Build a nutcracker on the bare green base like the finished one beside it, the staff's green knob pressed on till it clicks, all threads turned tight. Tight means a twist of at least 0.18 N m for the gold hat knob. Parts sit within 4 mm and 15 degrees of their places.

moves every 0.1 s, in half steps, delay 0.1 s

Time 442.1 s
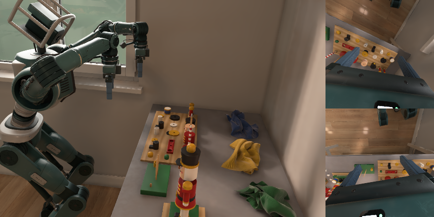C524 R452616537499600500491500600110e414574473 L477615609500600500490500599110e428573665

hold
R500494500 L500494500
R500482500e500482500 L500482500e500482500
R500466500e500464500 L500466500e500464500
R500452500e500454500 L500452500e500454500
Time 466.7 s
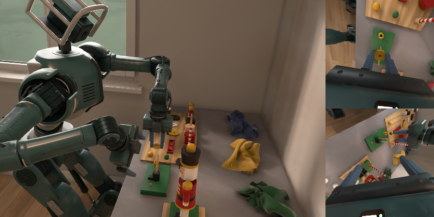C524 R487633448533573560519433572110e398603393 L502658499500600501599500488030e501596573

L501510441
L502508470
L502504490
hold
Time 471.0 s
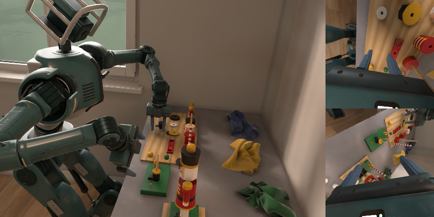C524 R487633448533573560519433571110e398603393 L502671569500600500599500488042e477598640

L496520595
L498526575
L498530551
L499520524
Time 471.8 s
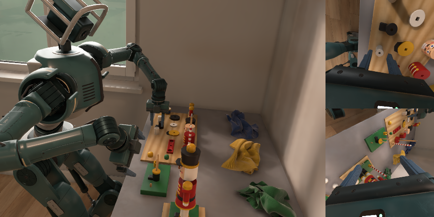C524 R487633448533573560519433572110e398603393 L501678588500600500599500488042e464599649

L500536498500498500500
L498542498
L500534498e511502494
L500520500e507502495
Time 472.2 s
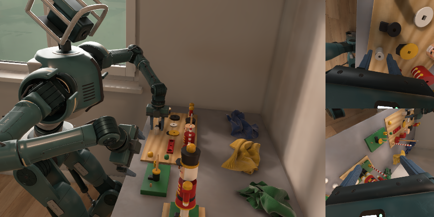C524 R487633448533573560519433572110e398603393 L501685588500600500599500489042e466601648

Le502500498
hold
L500500498500500500475
hold
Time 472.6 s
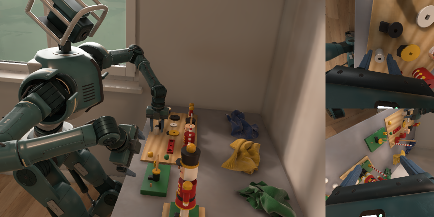C524 R487633448533573560519433572110e398603393 L501686588500600500599500489039e467601647

L500500500
hold
hold
hold
L500500500500500500492
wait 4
L500478488
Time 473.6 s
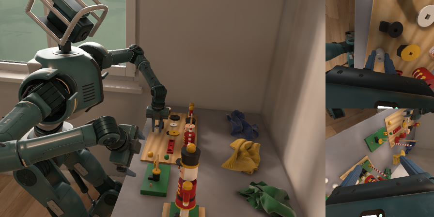C524 R487633448533573560519433572110e398603393 L501686588500600500599500489024e467601647

L500456471
L499446441
L500450416
L501452400
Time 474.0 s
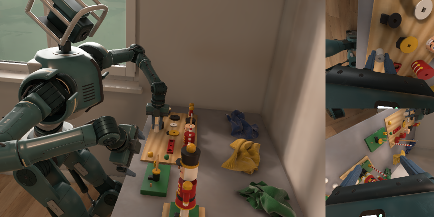C524 R487633448533573560519433572110e398603393 L501679582500600500599500489024e470599645

L502458398
L500462398e570484424
L500464398
L502466396
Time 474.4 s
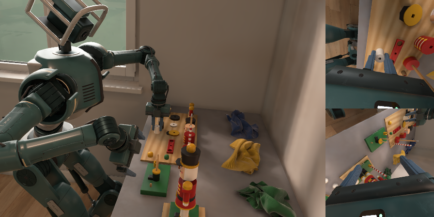C524 R487633448533573560519433572110e398604393 L502669558500600500599500489024e488596627

L502468394
L500470394
L500470394
L500472394
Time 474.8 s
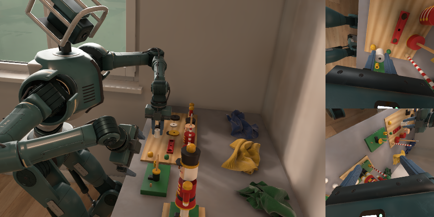C524 R487633448533573560519433572110e398604393 L502662535500600500599500489024e498595606

L500474394498500498500e523486403
Re500494500 L500476394e518484398
R500500500 L500480394
L500486394
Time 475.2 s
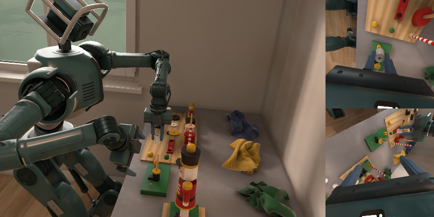C524 R487633448533573560519433572110e398603393 L502656513501600500599499489024e502593584

L502490396
L500502414
L502512439
L502510470
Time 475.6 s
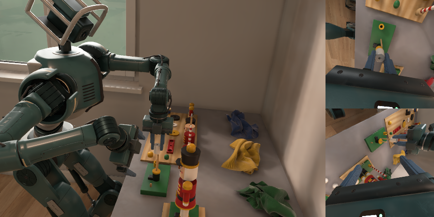C524 R487633448533573560519433572110e398603393 L502655493501600500599499489024e500594566

hold
L500500500
hold
hold
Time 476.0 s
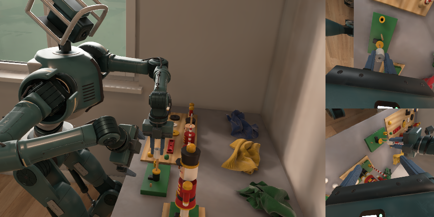C524 R487633448533573560519433572110e398603393 L503656490501600500599499489024e500595565

L500506500
L500512500
L500516500
L500518500
L500520500e500506502
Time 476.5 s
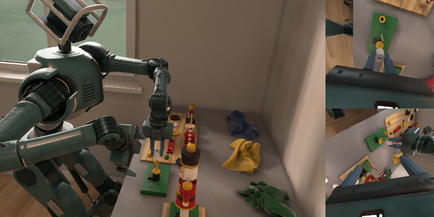C524 R487633448533573560519433572110e398603393 L503659490501600500599499489024e500596565

L502524500e500504502
L500538500
L500552500
L500548500
